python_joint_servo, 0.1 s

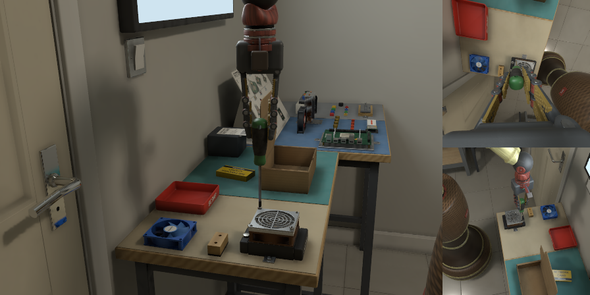R joints 6 6 28 96 0 49 -125, 562 -52 252, 0 0 -100, -87 -49 0, 31. Torso joints 253. Camera 104 754 506, 54 -78 -30, -83 -56 -3
arm.servo_j([0.100, 0.111, 0.486, 1.673, 0.005, 0.864, -2.185])
arm.gripper.move(0.031)
torso.move(0.253)

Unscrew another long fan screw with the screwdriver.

arm.servo_j([0.097, 0.100, 0.483, 1.676, -0.004, 0.868, -1.879])
arm.gripper.move(0.019)
